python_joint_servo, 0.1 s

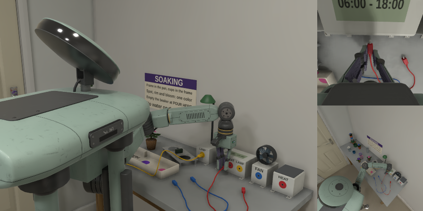R joints -14 103 81 88 78 98 125, 700 -285 56, 2 0 -100, -35 -94 0, 13. Torso joints 612. Base. Camera -497 -547 603, 88 42 -23, 44 -90 0
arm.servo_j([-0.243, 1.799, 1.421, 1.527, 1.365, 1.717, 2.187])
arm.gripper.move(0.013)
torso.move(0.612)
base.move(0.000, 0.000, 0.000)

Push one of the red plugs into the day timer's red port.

arm.servo_j([-0.223, 1.794, 1.433, 1.480, 1.377, 1.716, 2.227])
arm.gripper.move(0.000)
